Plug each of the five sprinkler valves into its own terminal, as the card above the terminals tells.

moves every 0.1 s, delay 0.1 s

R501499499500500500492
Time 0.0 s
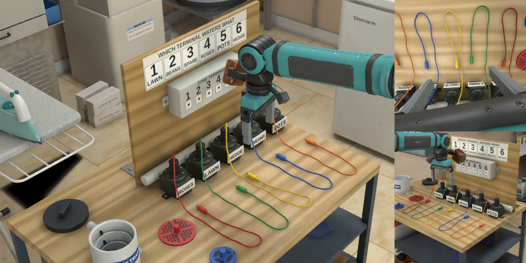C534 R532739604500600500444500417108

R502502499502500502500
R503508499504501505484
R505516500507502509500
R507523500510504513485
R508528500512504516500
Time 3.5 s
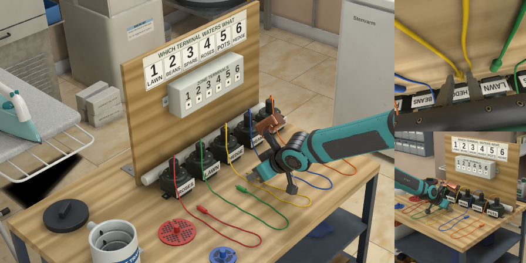C534 R528783614449570549431500428025

R500500500500500499475
hold
hold
R501500500500500500500
hold
hold
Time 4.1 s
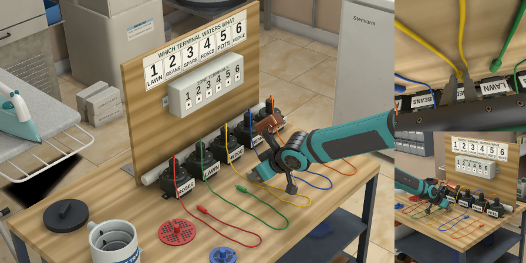C534 R528783614449571549431500428013

hold
R502487501
R504474504
R511457510
R518447517
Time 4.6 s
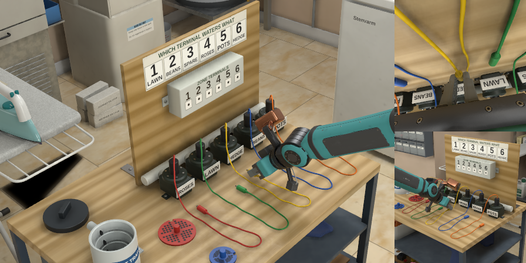C534 R530775616449571549431500428013

R523442526
R524442533
R521443538
R516444541501501500500
R509444543
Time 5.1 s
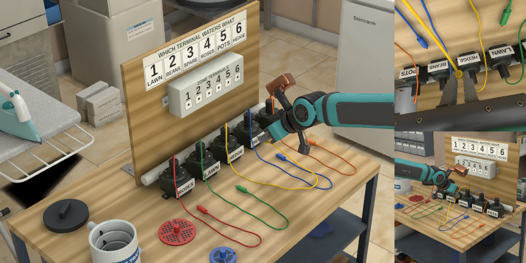C534 R538754629449571549431500428013

R504445544
R498447546
R492450547
R485460546
R480471541
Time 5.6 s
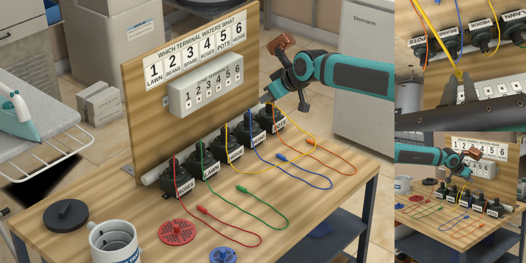C534 R536732650450571549430500428013

R479483532
R481491523
R488496513
R494498506
hold
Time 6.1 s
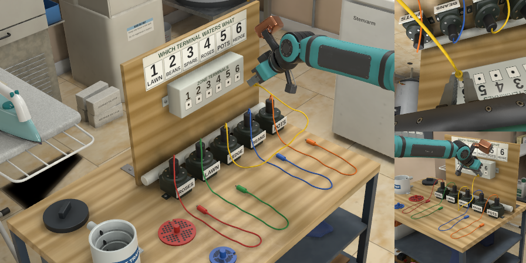C534 R530729658450571550430500428013

hold
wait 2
R494499505
R487500511
R485500513500499500500
R488500510
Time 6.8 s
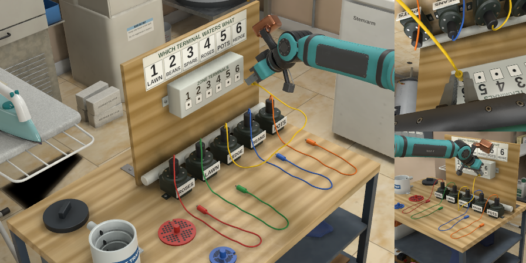C534 R528729660450571549430501428013

R493498506
R494498505
R494498505
R493499506
R492499507
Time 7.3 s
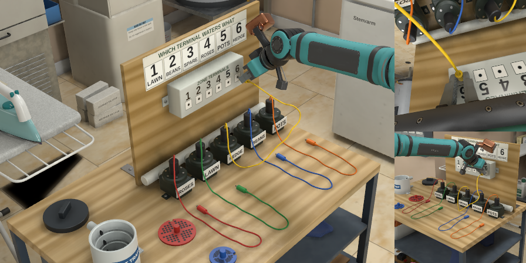C534 R524729664449571549431500428013

R491499508
R492499507
hold
hold
hold
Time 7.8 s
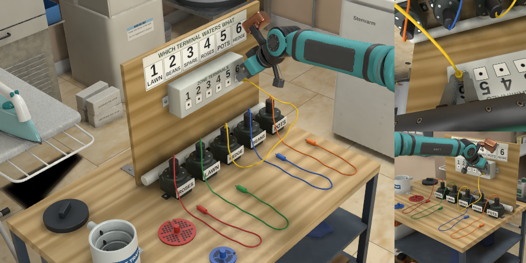C534 R523729665450572548431500428013

hold
hold
R499499500
R502499498
R502499497
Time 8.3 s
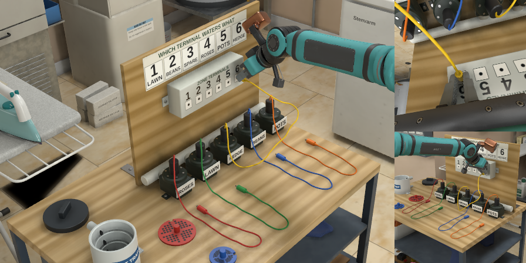C534 R523729665450571549431501428013

hold
hold
R502499498499500500512
hold
hold
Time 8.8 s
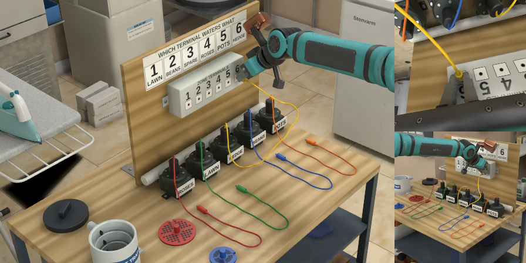C534 R523729665449571549431500428025

R501498498500500500500
R501498497
R508493491
R516488481
R524483466
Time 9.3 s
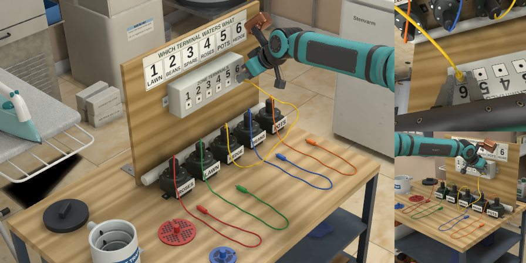C534 R525728663449571549431500428025

R529482453
R528484443
R525487438
R520492434
R517497433500499500500
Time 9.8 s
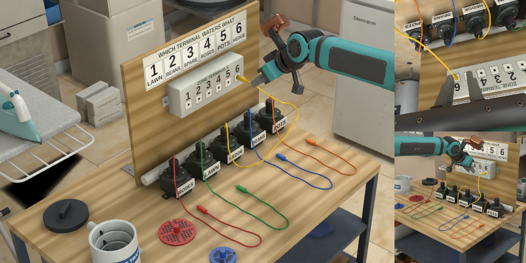C534 R535722640449570549431500428025

R513506434
R508515436499499500500
R502529441
R496540448
R491549458
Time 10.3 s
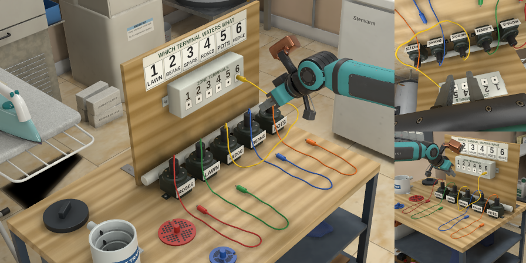C534 R537730615449571549431500428025

R487555466
R484559472500499500500
R483561476
R482561477
R482560478499499500500
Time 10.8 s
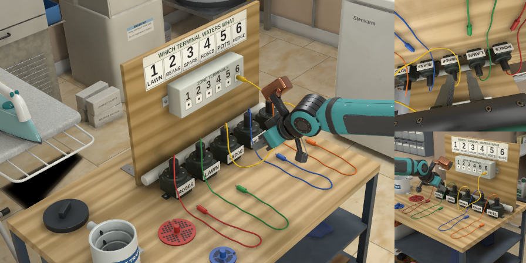C534 R530754603449570549431500427025

R484555480
R486548483
R489538486
R492528489
R496517493
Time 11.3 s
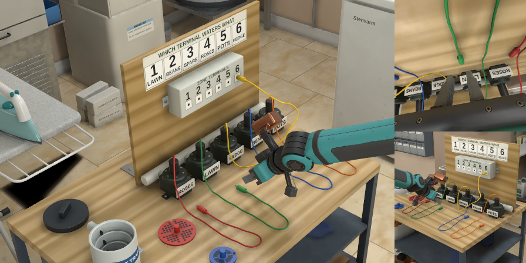C534 R524775596448571548432500427025

hold
hold
hold
hold
R496505504
R492511508
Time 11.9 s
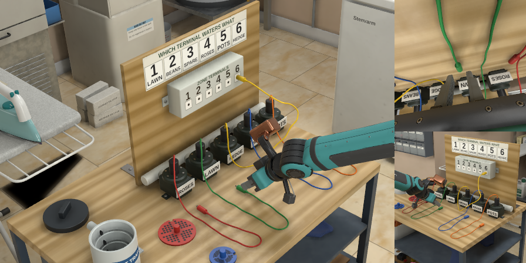C534 R523777596448571548432500427025

R490516510
R490517510
R493514507
R496511504
R498506502
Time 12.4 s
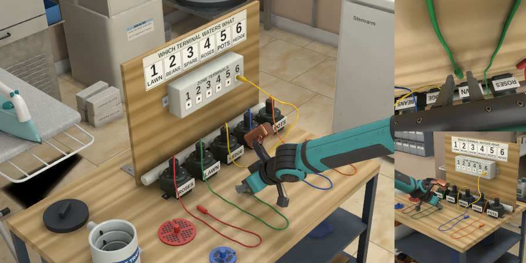C534 R519783600448571548432500427025

hold
hold
hold
R501499500501500500475
hold
hold
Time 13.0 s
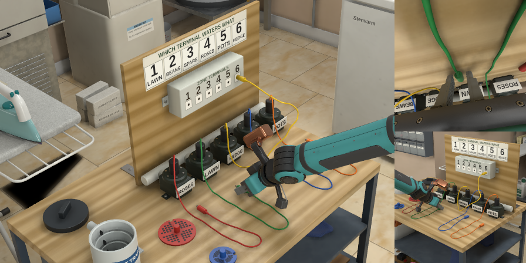C534 R519784600448571548432500427014

hold
hold
hold
R501487499
R500474500
R499456501
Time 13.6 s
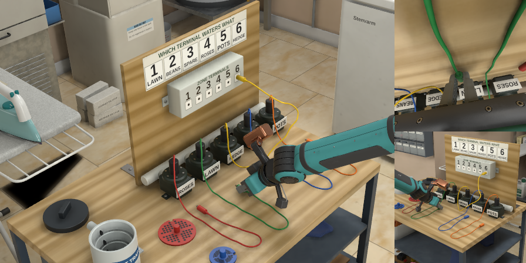C534 R519781600448571548432501427013

R496444503
R492437505
R488436508
R483437512500501501500
R479440515
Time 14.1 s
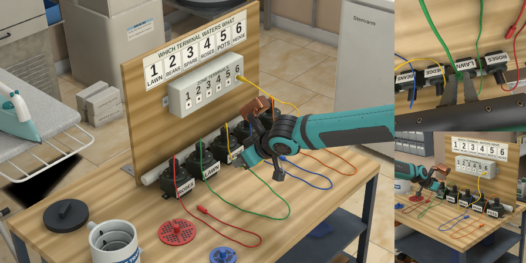C534 R515754603448571548432500427013

R473443519
R469446522
R464451526
R462457529
R462467530
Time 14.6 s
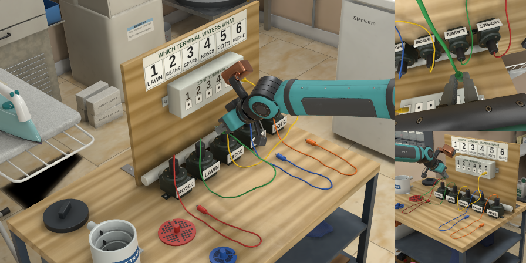C534 R501734614449571549431500427013

R465476529
R472486524
R479493519
R488496511
hold
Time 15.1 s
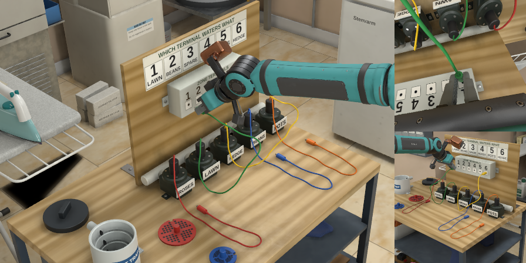C534 R491730623448571549431500427013

R499498501
hold
hold
hold
R498500503500501499500
R495500506
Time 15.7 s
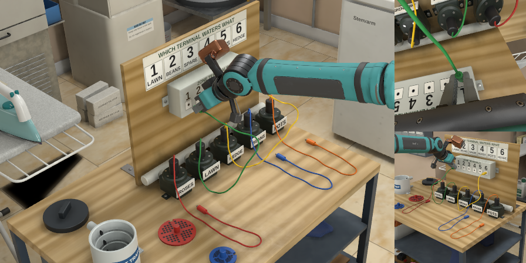C534 R490729623448570549431500427013

R493500507
R493499507
R494498506
R493498507
R492499508
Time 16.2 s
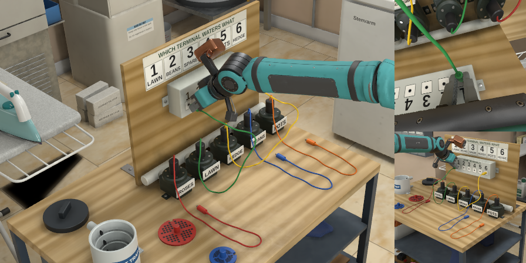C534 R488730626449571549431500428013

R491499509
R492500508
R493500507
hold
hold
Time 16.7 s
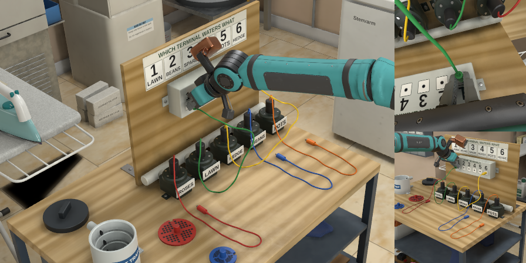C534 R486730627450572548431501428013

R496499504
R499499501
R503499498
hold
R503499498
R503499498
hold
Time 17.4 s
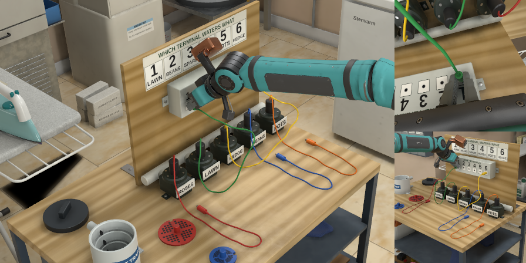C534 R486730627449570549431500428013

hold
hold
hold
R501498499500500500500
hold
hold
hold
R501499499
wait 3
R501499499500500500511
hold
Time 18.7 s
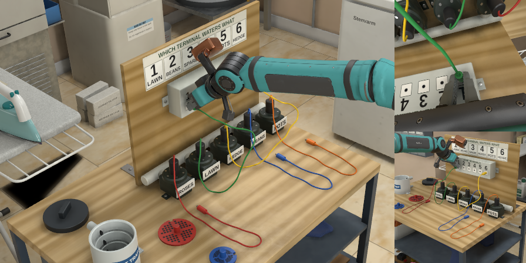C534 R486730627449570550431500428015

hold
hold
R503497498
R512493491499500499500
R524488483
R540484475
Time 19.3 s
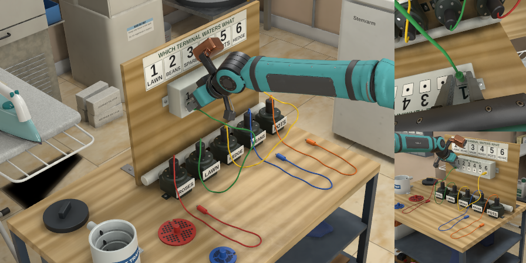C534 R489728625449571549431500428024

R553482471500501500500
R562485472
R567488475500502500500
R569492478500502500500
R569494480500502500500
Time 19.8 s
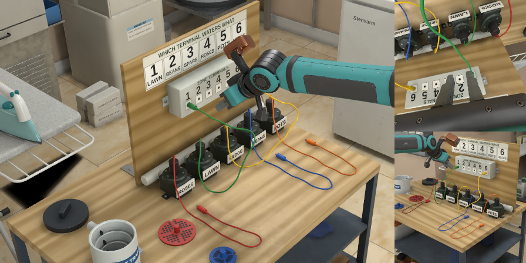C534 R516723613450571550429500429024

R570498483500502500500
R570504486500502499500
R568514491500502499500
R565525496500503499500
R557537504
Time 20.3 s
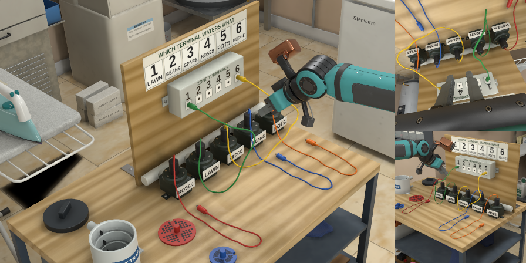C534 R544728608452571552427500431024

R549547510500503500500
R539555516
R532560521500502499500
R525562524500502499500
R521562527500502499500
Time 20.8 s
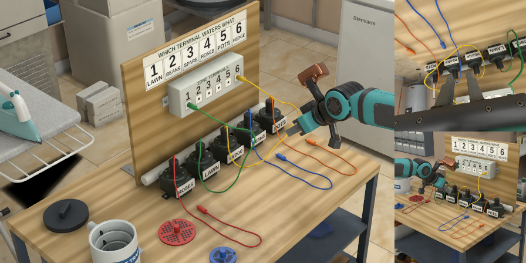C534 R559751615453571553426500433024

R514562530500502500500
R507559532
R496551533
R489539532
R484525527
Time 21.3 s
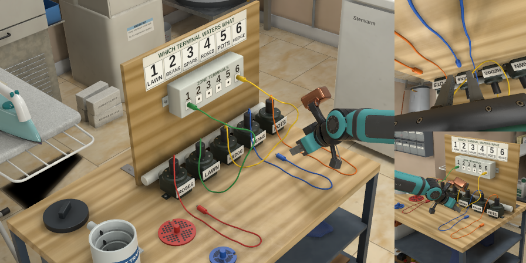C534 R559772627453571553425500434024

R485515520
R489507511
hold
hold
hold
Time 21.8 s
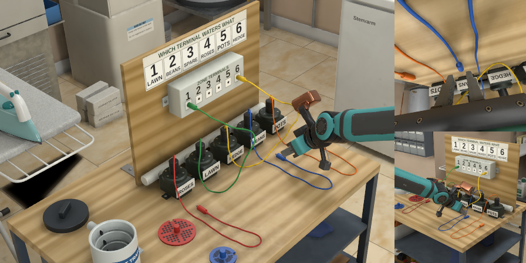C534 R555776633454571553425500434024

R500500500
R497505503
R493511507
R490515510500499500500
R491517510
R493515507
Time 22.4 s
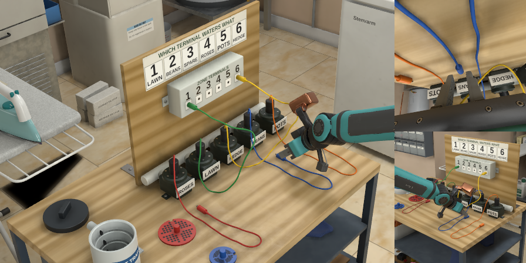C534 R552781636453571553425500434024

R496510504
R498505502
hold
hold
hold
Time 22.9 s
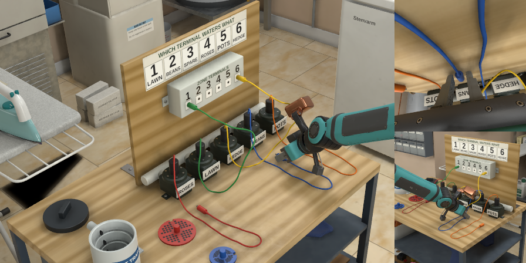C534 R551784637453571553425500433024

R501499499501500500476
hold
hold
R500499499500500500500
hold
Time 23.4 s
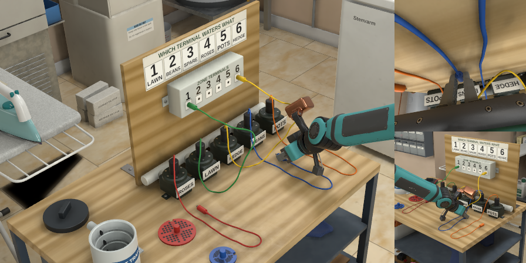C534 R551784637453571553425501433013

hold
hold
R502498498
R508493492
R516485484
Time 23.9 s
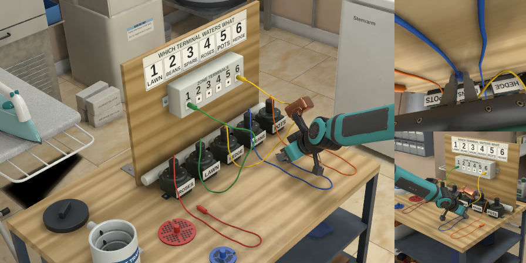C534 R552784636453571553425500433013

R525475472
R530467463500499500500
R527461455
R517457452500498500500
R497456454
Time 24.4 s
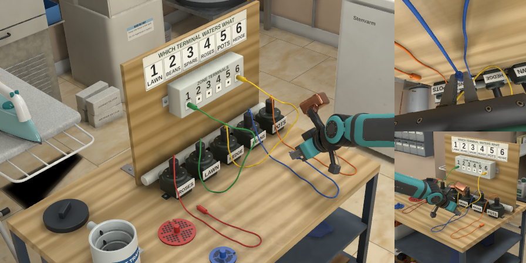C534 R561769619452570553426500433013

R478457459499498500500
R461459471499497500500
R451460483
R444460495500497500500
R441461504
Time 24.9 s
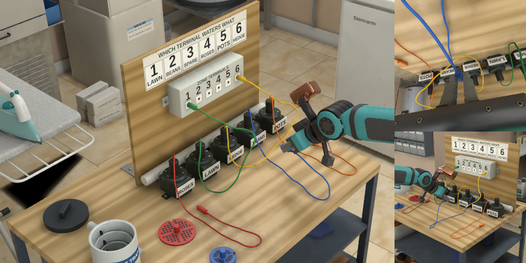C534 R547753611452571551428501431013

R441463510500498500500
R442464514500498501500
R442465517500497501500
R442466519
R442468521
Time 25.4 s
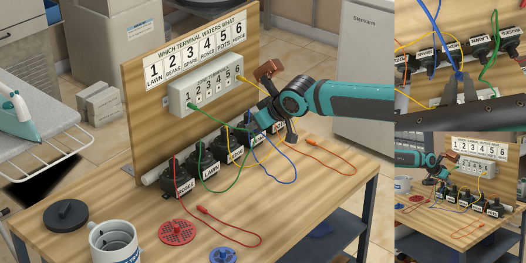C534 R520737618450571549430501428013

R443471523
R448477524
R455483524
R466489522
R476494518
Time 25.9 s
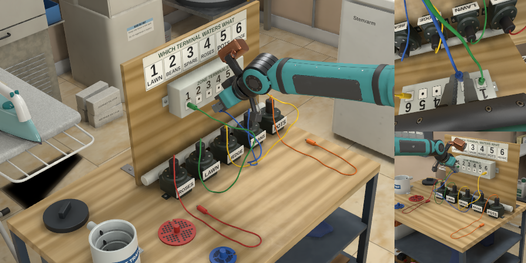C534 R500730628450571549431501428013

R486496512
hold
hold
hold
hold
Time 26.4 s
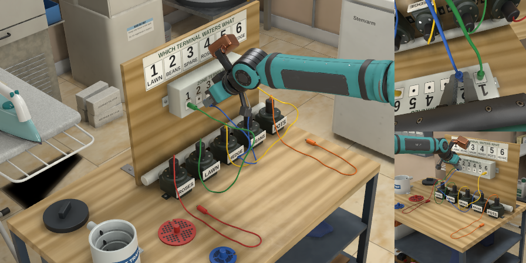C534 R498729631450571549430501428013

hold
hold
hold
hold
hold
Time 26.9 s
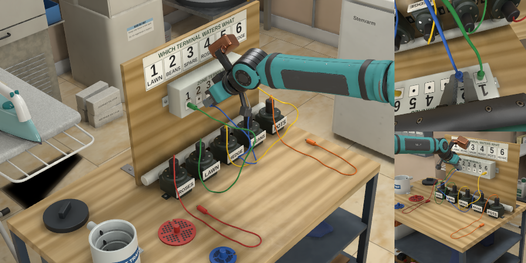C534 R498730631450571549430501428013

R498499502500499500500
R495499505
R494499507500499501500
R494499507
R494499506
R493498506
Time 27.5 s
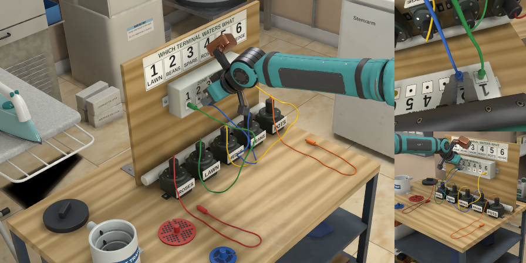C534 R495730633449571549431500427013

R491499507
R491499508
R492499507
hold
hold
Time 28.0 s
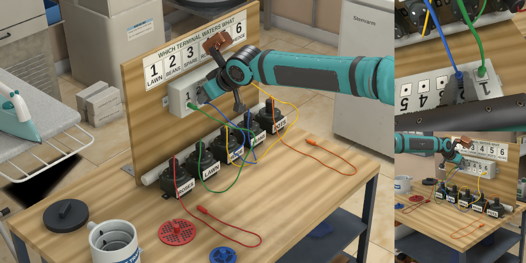C534 R493729635449571548431500427013

hold
R499499501
R502500498
R503500497
hold
hold
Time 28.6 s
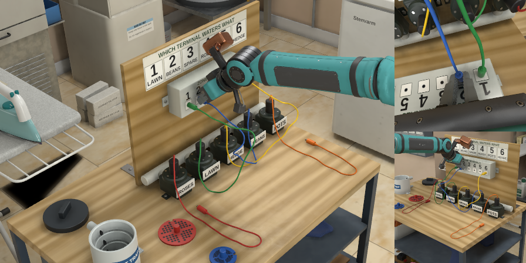C534 R493730635448570549431500427013

hold
R501498499500500500500
hold
hold
hold
R501499499
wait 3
R501499499500500500512
hold
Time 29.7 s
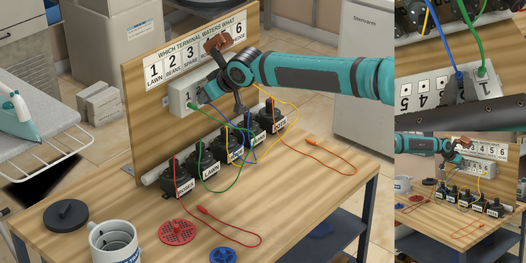C534 R493730635448570549431500427017

hold
hold
R503497497
R510493490499500499500
R519488479
R527483463
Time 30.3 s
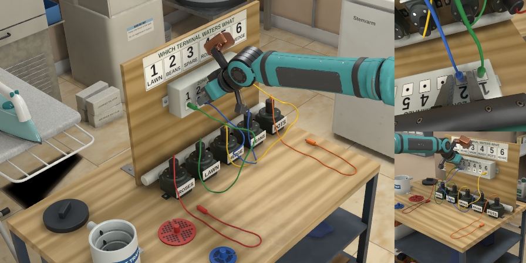C534 R497728631449571549431500427025

R530481450500501500500
R528482441
R524488436500502500500
R518497434500502499500
R512507434
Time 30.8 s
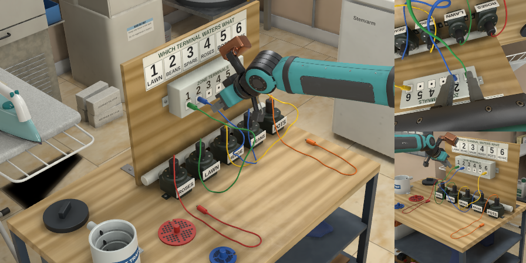C534 R506723606450570550430501429025

R506522439499502499500
R500536445
R494549456499502500500
R490557465
R487562473499501500500
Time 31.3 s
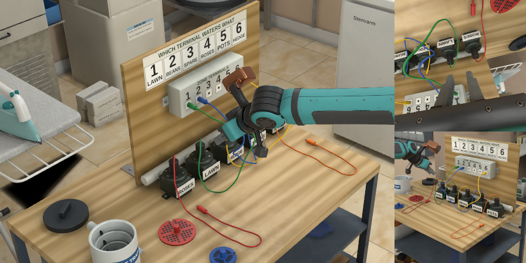C534 R505738587451571551428501431025

R486564477499501500500
R485565479
R485563480500501499500
R486558482
R489550485
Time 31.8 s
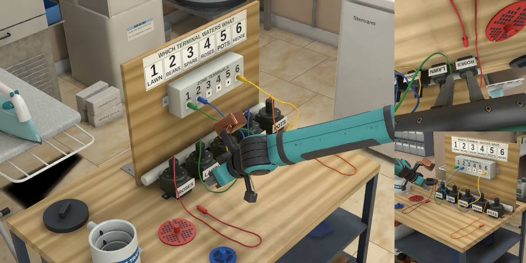C534 R498767578453571552426501432025

R492539488
R494528491
R497516494
R499507497
hold
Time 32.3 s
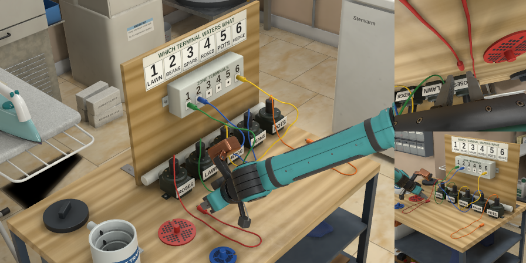C534 R495776575453571552426501432025

hold
hold
R496504504500499501500
R491510507
R489516509500499501500
R489517509
